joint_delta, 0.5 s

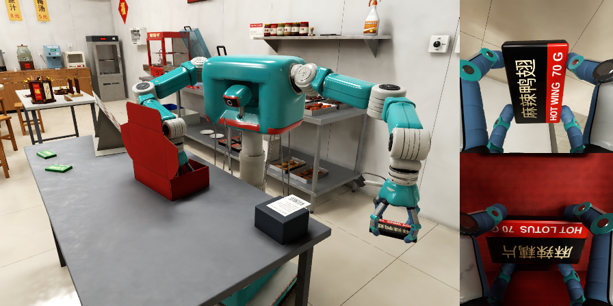R joints 72 26 -84 89 75 -75 -49, 424 -58 27, 0 0 -100, -61 80 0, 79, tips 0 -47 123, 45 0 123, 0 45 123, -44 0 123. L joints 35 80 -38 57 87 -83 38, 408 688 116, -1 1 -100, -57 -82 -1, 75, tips 0 44 123, 46 0 123, 0 -44 123, -47 0 123. Torso joints 477. Base. Camera 1144 772 547, -73 -58 -35, -62 78 -1

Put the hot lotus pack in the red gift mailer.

R488492493487488511496485t500510499i482499497m504483498r515499498 L501500500500500500500485t500489498i482505497m502514498r515505498
